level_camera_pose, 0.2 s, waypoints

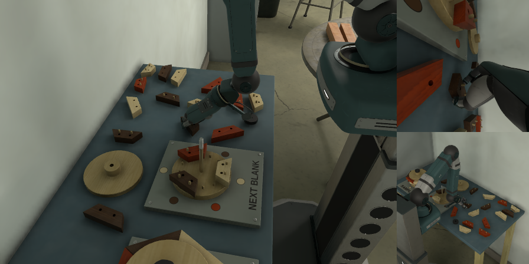R -27 612 732, -28 82 49, -87 0 -50, 16, tips 15 26 124, 16 70 125, 7 43 69. Base. Camera 631, -1 66 75, 100 1 0
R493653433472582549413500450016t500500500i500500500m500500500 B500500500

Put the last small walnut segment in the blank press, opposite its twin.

R493650433473584548412500452001t502524492i502476492m500500497
